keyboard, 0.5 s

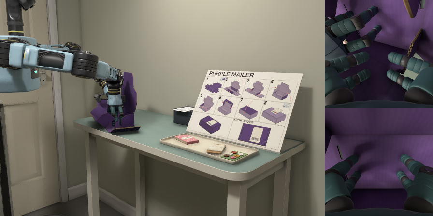R -232 309 1389, 0 100 0, -37 0 93, 77, tips 18 -46 131, 19 47 131, -19 45 131, -19 -46 131. L -222 251 1489, 52 69 -50, -2 60 80, 28, tips 19 21 108, 19 -23 109, -19 -23 109, -19 23 109. Base. Camera 1126, 0 17 98, 100 0 0

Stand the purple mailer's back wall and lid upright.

R> x3 thumb 0 -1 0 middle 0 2 1 ring 0 0 1 L> a3 f10 s2 k2 j5 z4 thumb 0 2 0
